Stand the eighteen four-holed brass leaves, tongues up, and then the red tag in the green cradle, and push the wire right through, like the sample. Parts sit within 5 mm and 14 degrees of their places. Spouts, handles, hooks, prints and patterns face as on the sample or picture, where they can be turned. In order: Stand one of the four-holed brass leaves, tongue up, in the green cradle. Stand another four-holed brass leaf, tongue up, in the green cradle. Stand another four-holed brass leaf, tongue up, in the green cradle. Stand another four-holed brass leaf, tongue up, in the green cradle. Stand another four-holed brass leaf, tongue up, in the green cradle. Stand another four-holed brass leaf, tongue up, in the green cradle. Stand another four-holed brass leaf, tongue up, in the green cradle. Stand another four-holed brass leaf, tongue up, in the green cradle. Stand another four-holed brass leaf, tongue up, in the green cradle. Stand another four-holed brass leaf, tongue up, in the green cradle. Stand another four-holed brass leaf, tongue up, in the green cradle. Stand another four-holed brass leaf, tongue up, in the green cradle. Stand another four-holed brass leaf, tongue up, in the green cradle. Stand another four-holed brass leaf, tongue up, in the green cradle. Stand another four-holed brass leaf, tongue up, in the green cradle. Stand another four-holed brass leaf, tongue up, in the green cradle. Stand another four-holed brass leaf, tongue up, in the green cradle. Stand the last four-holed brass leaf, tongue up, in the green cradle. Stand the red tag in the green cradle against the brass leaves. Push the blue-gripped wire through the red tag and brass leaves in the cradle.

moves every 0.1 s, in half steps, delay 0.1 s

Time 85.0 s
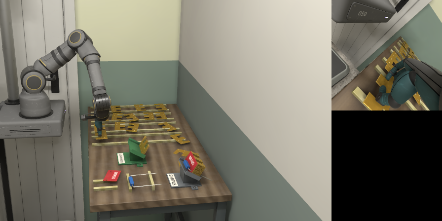C521 R434690652504600500479501598010t515523591i515554592m505538553e411593679

R526480480510548477500
R531476477515554476500
R531476475517558475500
R533474474519560475500e487484471
R533476474521560475500
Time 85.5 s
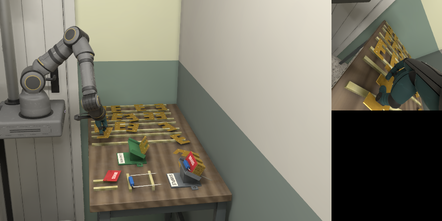C521 R440686648520598503514494599010t515523591i515554592m505538553e408588673

R535476474523560476500
R535476476527560476500
R535474476528558479500
R535474476532556480500
R535476474534556480500
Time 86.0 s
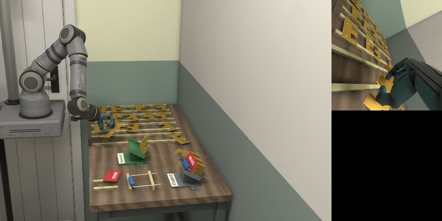C521 R448681643540592507553471579010t515523591i515554592m505538553e406586667

R535476474536556482500
R535476474536554482500
R535476476537554485500
R537476474541552485500
R537476474543552488500e499500496
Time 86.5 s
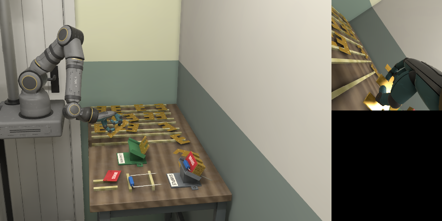C521 R457675637555583510574445540010t515523591i515554592m505538553e405585662

R537476474545550488500
R537476474545550490500
R537476474547548490500
R537474474548548493500
R539474475550546493500
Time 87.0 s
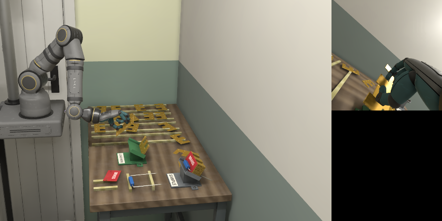C521 R465670631567573513574434489010t515523591i515554592m505538553e404584661

R539476475550546495500
R539478475552544495500
R539480475552542495500
R540488473553542498500
R540498473553542500500
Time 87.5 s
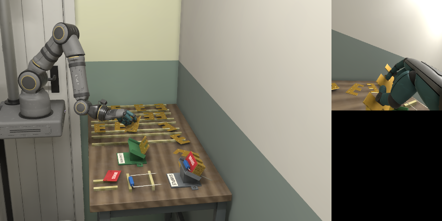C521 R474664626575564516559445441010t515523591i515554592m505538553e400581661

R540512473555540500500
R539524475555540500500
R539534475555538500500
R537536478551534501500
R530530481542528502500
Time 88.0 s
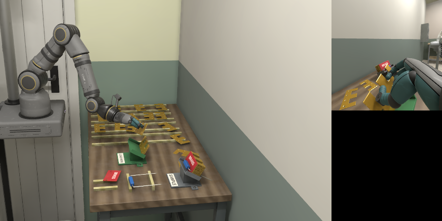C521 R483667620581557518536478409010t515523591i515554592m505538553e402583661

R523524484534522502500
R514514490522514502500
R507508493512508500500
hold
hold
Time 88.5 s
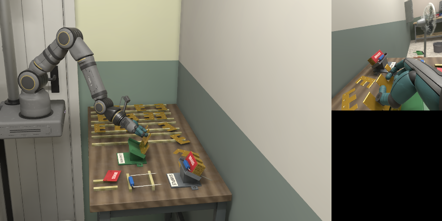C521 R488672617583553518521501402010t515523591i515554592m505538553e405586659

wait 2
R498506500500500502500
R498512500
R494524497497502504500
R492534497
R491540496
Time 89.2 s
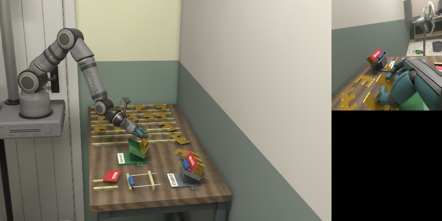C521 R488674617583553518520502402010t515523591i515554592m505538553e406587659

R490540498
R490532498
R492526499
R494516499
R498510500t499504498i501494498
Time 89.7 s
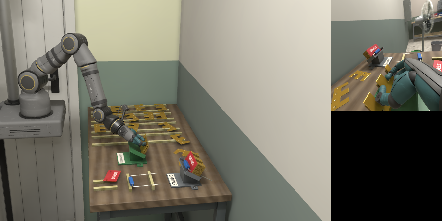C521 R486682616582554517519501402010t515523591i515554592m505538553e410591658

Rt500502499i501498499
Rt500499500i500501500
Rt500498500
Rt500497500i499503500
Rt499495500i499507500m500499503
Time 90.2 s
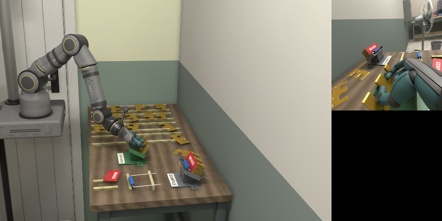C521 R485683616582554517519501402011t514522591i515554592m505538553e410592658

Rt499497500m500500505
Rm500500505
Rm500500505
Rm500499504
Rm500499503
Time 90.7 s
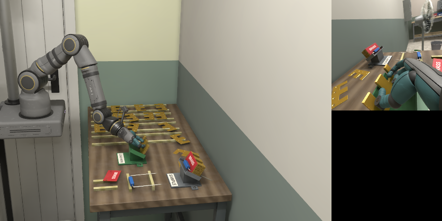C521 R485683616582554517519501402018t513518591i514561592m505537559e410592658

Rm500500502
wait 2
R494494499
R488488498
R480480496
R476474498498498502500
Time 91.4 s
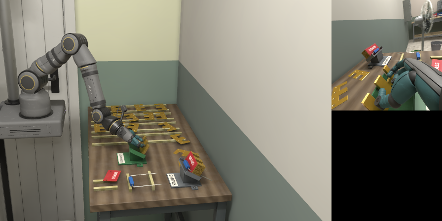C521 R484682616582554517519501402018t513518591i514561592m505537562e410591658

R475470505489494502500e479474514
R477468516479488504500
R483468536464476508500
R489468551451466511500
R490478565441454513500
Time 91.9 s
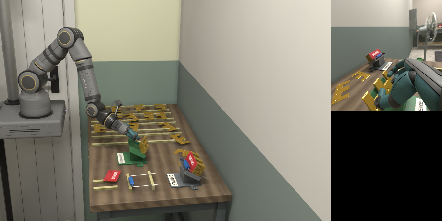C521 R479676619579559516529487405018t513518591i514561592m505537562e405586661

R489488573434446514500
R490502577434440516500
R489512579436438517500
R489520579438434519500
R489524581439432519500
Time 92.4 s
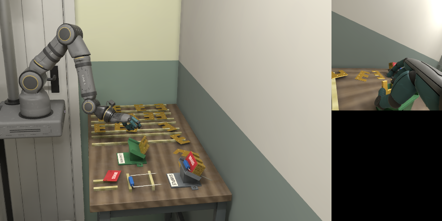C521 R476675636564576513566454441018t513518591i514561592m505537562e403583667

R489524579443428520500
R489522579448426519500
R488522577452424520500
R487524579453424522500e494498519
R490524577457422523500e496500520
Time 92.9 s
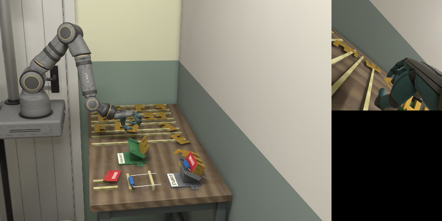C521 R473681654546589509588454508018t513518591i514561592m505537562e403583671

R489524579461420523500e498502520
R489526579465418524500
R489526579469416525500
R489528579471414525500
R488528577475414526500
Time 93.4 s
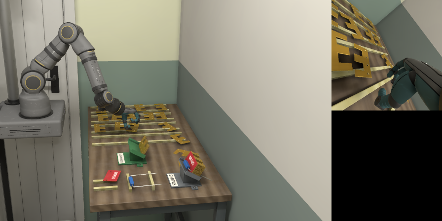C521 R470687671525597504569479569018t513518591i514561592m505537562e403584676

R488528575479416527500
R489526571483422525500
R491522559488434522500
R492518545493448517500
R495510528498468512500
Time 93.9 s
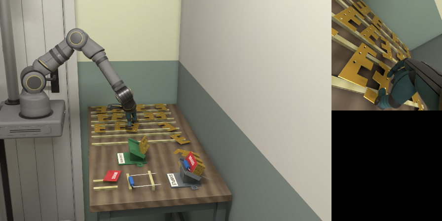C521 R467693687506600499520500598018t513518591i514561592m505537562e409591682

R497506516499482506500
hold
R500500502
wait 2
R500502500
R500506498
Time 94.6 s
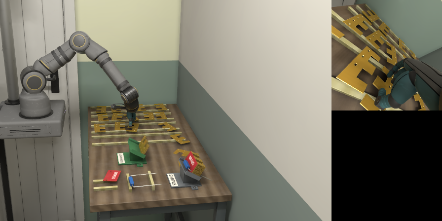C521 R466694690502600498508502600018t513518591i514561592m505537562e411595684

R500512498502498500500
R502514498
R502514498
R500510498
hold
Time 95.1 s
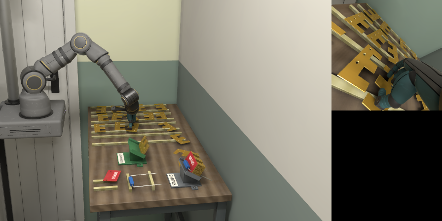C521 R467696690502600499508501600018t513518591i514561592m505537562e412596683

hold
R500500500
Rt501505500i501494500
hold
Ri501494499
Ri500494499
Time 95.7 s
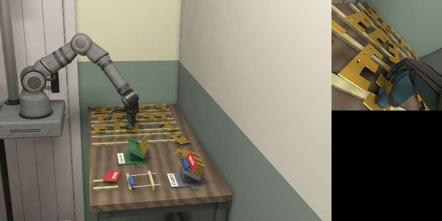C521 R466697690502600499508501600013t514521591i514557592m505537562e413597683

Ri500495500
Rt500500499i500499500
Ri500499499
Rt500503498i501497498m500500497
Rt500505498i501495497
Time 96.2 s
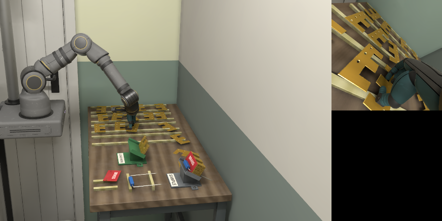C521 R466697690502600499508501600010t514522591i515553592m505537562e413597683

hold
R500498498t500506498i501492497m500500497
R500494498
R500488498m500500497
R500480500m500500497
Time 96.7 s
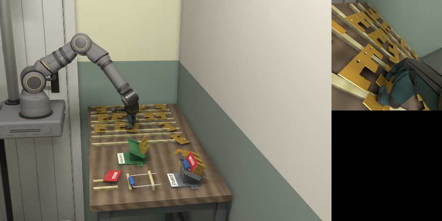C521 R466697690502600499508501600010t514523591i515553592m505537557e413597683

R500476500
R500474500
R500476500m500500498
R500480500
R500486500
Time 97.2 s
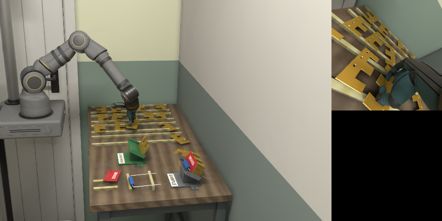C521 R466692690502600499508501600010t514523591i515553592m505537554e411594683

hold
hold
hold
R503498496500502500500
R503496494500506498500
R505494485501516496500
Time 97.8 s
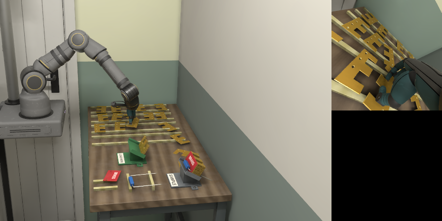C521 R467691690502600499508501600010t514523591i515553592m505537553e410593683

R505490474501526492500
R507484461505540487500e479474490
R511480451507552483500
R514478446511560482500
R515478442513564482500
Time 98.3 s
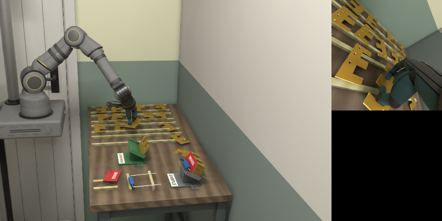C521 R469688683511599500534496594010t514522591i515553592m505537553e407589681

R515476440516564481500
R513476439516564481500
R513478439518564481500
R513478441521562484500
R515478442523562484500
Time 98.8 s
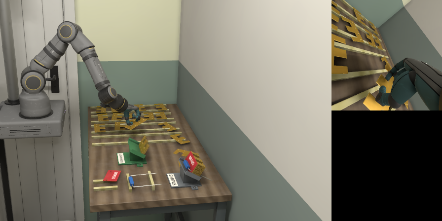C521 R472683670526596504573478565010t514522591i515553592m505537553e401583676

R517478442526560482500
R515478442528562483500
R515478440530560483500
R515478440532560483500
R515480440533560484500e506504501
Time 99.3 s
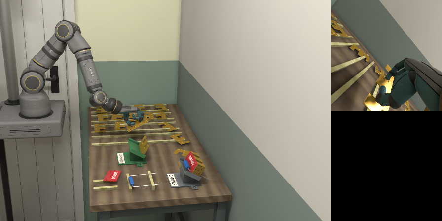C521 R476678657541591508589459519010t514522591i515553592m505537553e400581673

R517480440535558484500
R515480440537558485500
R515480440539556485500
R515480440541556485500
R517480440543554486500
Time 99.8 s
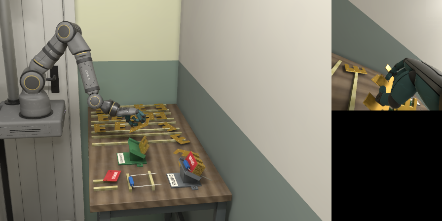C521 R480673644555582512580451467010t514522591i515553592m505537553e401582672

R517482440545552486500
R515484440545550486500
R515488440547548488500
R515494440549546489500
R517500440551546487500
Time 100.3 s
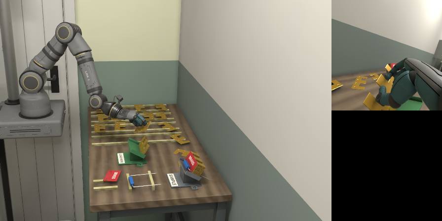C521 R484669631569571515554464424010t514522591i515553592m505537553e402582669

R517508442551544487500
R514514446551540489500
R511514453542532492500
R509512463534524494500
R506506477521516496500
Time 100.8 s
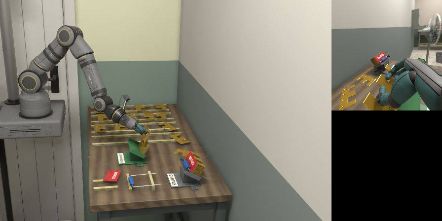C521 R487671619579559517526493404010t514522591i515553592m505537553e404584663

R505504487513508498500
hold
hold
R500498500500500500500
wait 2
R500506500
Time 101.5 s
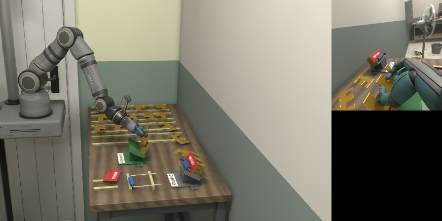C521 R488672616581557517520500402010t514522591i515553592m505537553e405585661

R498514500500500502500
R494524499
R492532499500502502500
R490538498
R490538498
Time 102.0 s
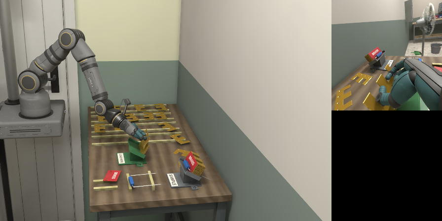C521 R487676616580557517520500402010t514522591i515553592m505537553e406587661

R490532498
R492524499
R496516499
R498510500t500505498i501494497m500501499
Rt500502499i500498499m500501500
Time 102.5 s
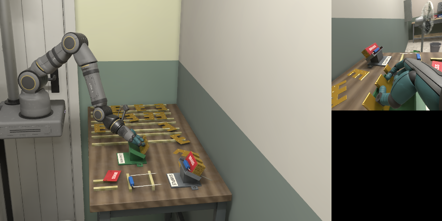C521 R485682616580557516520500402010t514523591i515553592m505537553e410591660

Rt500499500i500501500m500499500
Rt500498500m500499501
Rt500497500i500502500
Rt499495500i499507500m500500503
Rt500497499m500500505
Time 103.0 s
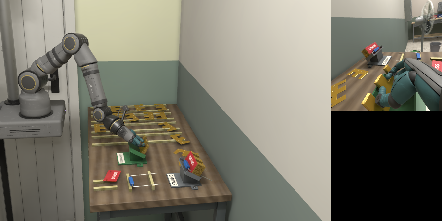C521 R485683616580557516520501402013t514520591i515555592m505537554e410591660

Rm500500505
Ri500502499m500500505
Rm500500504
hold
hold
R494494499m500500501
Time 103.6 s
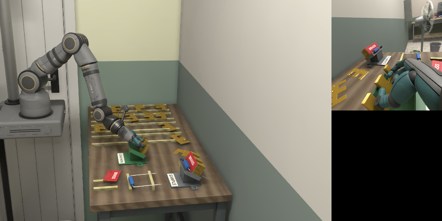C521 R485683616580557516520500402018t514518590i514561591m505536562e410591660

R488488498
R480478498
R475472502
R472466517502500502500
R472464542501500504500
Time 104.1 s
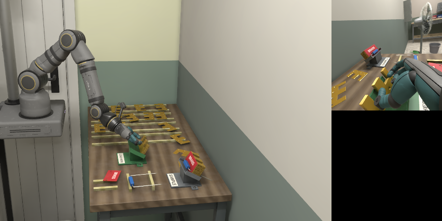C521 R482679616580557516519500402018t514518590i514561591m505536562e407588660

R472466576499500508500e454458552
R468472606498500512500e449458566
R462492629497498518500
R453512636496500524500
R446530628495500530500
